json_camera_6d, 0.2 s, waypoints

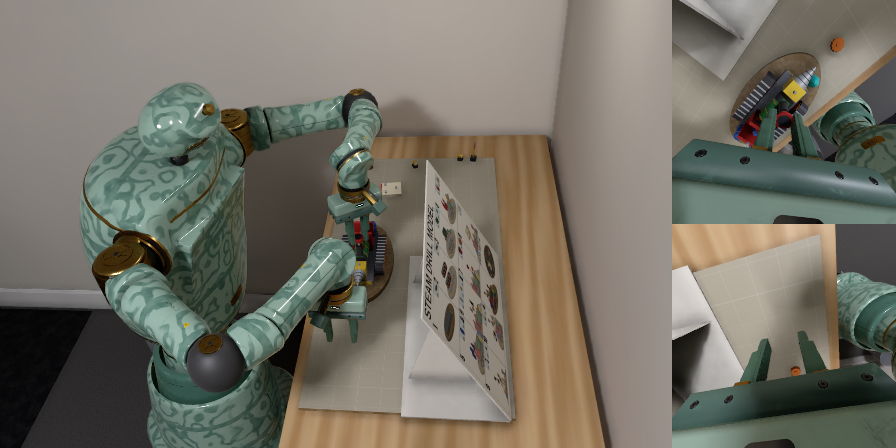R 12 224 1384, 10 77 64, -99 -1 16, 38. L 50 28 1550, 9 76 64, -92 31 -25, 21. Base. Camera 1152, -10 -76 -64
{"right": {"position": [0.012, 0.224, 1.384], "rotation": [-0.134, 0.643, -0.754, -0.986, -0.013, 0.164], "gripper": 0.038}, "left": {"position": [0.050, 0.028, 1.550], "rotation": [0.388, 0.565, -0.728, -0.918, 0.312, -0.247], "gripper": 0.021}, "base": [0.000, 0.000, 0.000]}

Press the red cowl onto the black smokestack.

{"right": {"position": [0.012, 0.224, 1.384], "rotation": [-0.134, 0.643, -0.754, -0.986, -0.013, 0.164], "gripper": 0.038}, "left": {"position": [0.050, 0.028, 1.551], "rotation": [0.387, 0.565, -0.729, -0.918, 0.312, -0.246], "gripper": 0.000}, "base": [0.000, 0.000, 0.000]}
